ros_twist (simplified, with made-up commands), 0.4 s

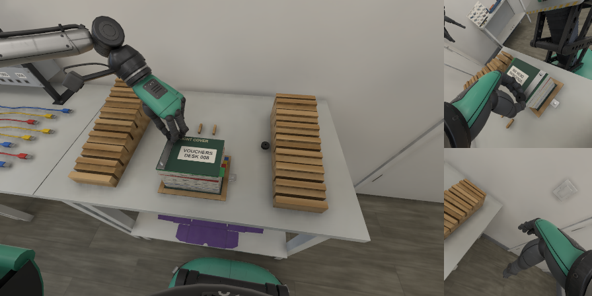R 404 -404 258, 1 1 -100, 100 0 1, 96, tips 15 -12 123, 21 106 124, 4 106 125, -13 107 122, -28 104 102. L 423 189 123, 0 1 -100, 38 92 1, 16, tips 16 -31 124, 24 -62 125, 6 -62 125, -10 -42 56, -22 -41 51. Base. Head 8 45. Camera 143 11 465, 59 10 -80, 14 -99 -2

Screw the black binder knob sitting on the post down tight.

right_twist: {linear: {x: 0.000, y: 0.000, z: 0.000}, angular: {x: 0.00, y: 0.00, z: 0.00}}
right_gripper: {position: 0.096}
right_thumb: {thumb_x: 0.000, thumb_y: 0.000, thumb_z: 0.000}
right_index: {index_x: 0.000, index_y: 0.000, index_z: 0.000}
right_middle: {middle_x: 0.000, middle_y: 0.000, middle_z: 0.000}
right_ring: {ring_x: 0.000, ring_y: 0.000, ring_z: 0.000}
right_little: {little_x: 0.000, little_y: 0.000, little_z: 0.000}
left_twist: {linear: {x: 0.000, y: -0.002, z: 0.000}, angular: {x: -0.01, y: 0.03, z: -1.78}}
left_gripper: {position: 0.001}
left_thumb: {thumb_x: -0.004, thumb_y: 0.002, thumb_z: 0.002}
left_index: {index_x: -0.001, index_y: 0.002, index_z: 0.000}
left_middle: {middle_x: 0.001, middle_y: -0.004, middle_z: 0.003}
left_ring: {ring_x: 0.000, ring_y: 0.000, ring_z: 0.000}
left_little: {little_x: 0.000, little_y: 0.000, little_z: 0.000}
cmd_vel: {linear: {x: 0.000, y: 0.000}, angular: {z: 0.000}}
head: {pan: 0.00, tilt: 0.00}
